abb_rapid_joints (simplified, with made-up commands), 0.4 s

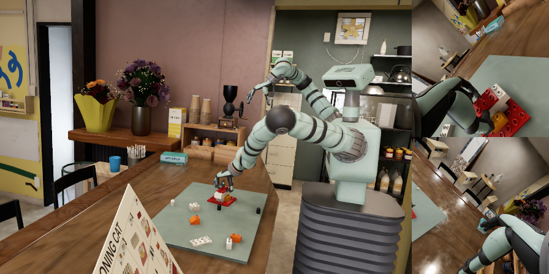R joints 132 65 -81 107 -114 106 -142, 421 -104 421, 0 0 -100, 100 0 0, 81, tips 13 -10 103, 18 89 104, 3 90 105. L joints 104 65 -122 115 48 -39 105, 496 196 55, 2 -5 -100, -98 21 -3, 17, tips 15 -18 92, 14 -58 92, 5 -38 53. Torso joints 309. Base. Camera 216 1400 526, 29 -94 -19, -95 -31 6
T_ROB_R: MoveAbsJ [131.9,64.9,-80.9,107.3,-114.1,105.7,-141.8], v10, fine, tool0;
T_ROB_R: g_MoveTo 80.6;
T_ROB_R: Set_thumb [12.6,-10.3,103.3];
T_ROB_R: Set_index [17.8,89.0,104.3];
T_ROB_R: Set_middle [3.4,89.6,105.3];
T_ROB_L: MoveAbsJ [103.7,65.1,-122.1,115.5,48.1,-39.3,105.5], v10, fine, tool0;
T_ROB_L: g_MoveTo 17.4;
T_ROB_L: Set_thumb [14.5,-18.2,91.6];
T_ROB_L: Set_index [14.0,-58.0,92.0];
T_ROB_L: Set_middle [5.4,-38.3,52.7];
Set_torso [308.9];
Set_base [0.0,0.0,0.0];

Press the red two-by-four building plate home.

T_ROB_R: MoveAbsJ [132.0,64.8,-80.9,107.3,-114.1,105.7,-141.8], v10, fine, tool0;
T_ROB_L: MoveAbsJ [106.7,67.5,-123.7,116.3,50.6,-37.2,101.4], v50, fine, tool0;
T_ROB_L: g_MoveTo 25.5;
T_ROB_L: Set_thumb [13.5,-11.4,91.7];
T_ROB_L: Set_index [13.0,-64.9,92.0];
T_ROB_L: Set_middle [5.4,-37.3,54.7];
Set_base [-0.1,0.0,0.0];
